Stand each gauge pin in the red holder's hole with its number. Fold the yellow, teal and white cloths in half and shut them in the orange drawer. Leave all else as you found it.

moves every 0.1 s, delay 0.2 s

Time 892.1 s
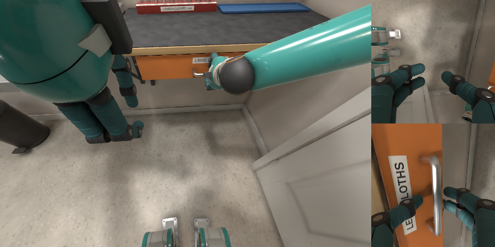C556 R521571356494553585504585447031t500476645i512524647m488523646e584499286 L478539282499598521494479598024t500521645i512480646m488480646e405477281 E496556

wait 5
R500497496t500492500i500507500m500507500 Lt500508500i500492500m500492500
R501495491t500484500i500515500m500515500 Lt500516500i500484500m500483500
R502492486t500481500i500519500m500519500 Lt500522500i500478500m500478500
R502490482
R502489478i500508500 Li500490500
R503490476 Lt500503500
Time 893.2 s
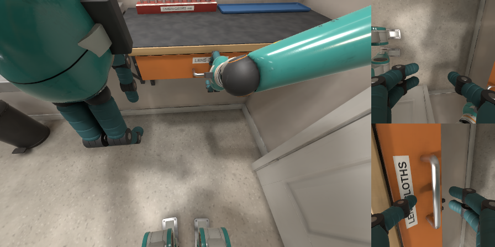C556 R521569352494553584504585447055t500463645i512535647m488535647e586498286 L478539282499598521494479598050t500535645i512467646m488467647e405477281 E496556

R504492477496500500500
R504494478493500500500
R504494477493500499500
R505494474493500499500
R505494474492500500500
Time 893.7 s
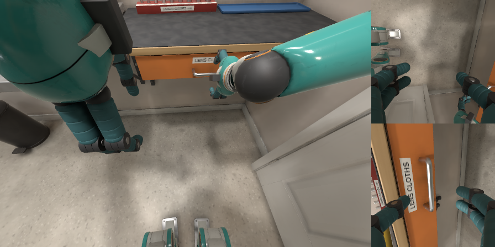C556 R523564340494557582504582443070t500456645i512543647m488543646e593495284 L478539282499598521494479598069t500544645i512458646m488458646e405477281 E496556

R505494475492500500500
R505494475493501499500
R505494475493500499500
R504494478494500499500
R503496482495500500500e503494501
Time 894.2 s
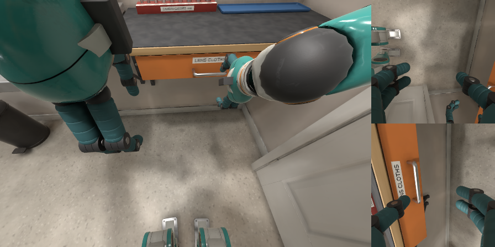C556 R526561325495568573505573432070t500456645i512543647m488543646e598491283 L478539282499598521494479598069t500544645i512458646m488458646e405477281 E496556

R502498487497500500500
R502498493498500500500
R501499497
hold
hold
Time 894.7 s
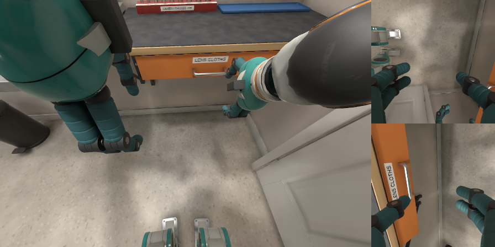C556 R528559316495574567505567426070t500456645i512543647m488543646e601489283 L478539282499598521494479598069t500544645i512458646m488458646e405477281 E496556

hold
hold
hold
hold
hold
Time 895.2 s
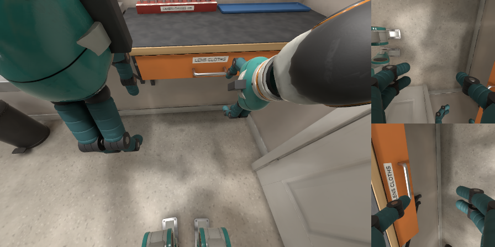C556 R528559316494574567505567426070t500456645i512543647m488543646e601489283 L478539282499598521494479598069t500544645i512458646m488458646e405477281 E496556

hold
hold
hold
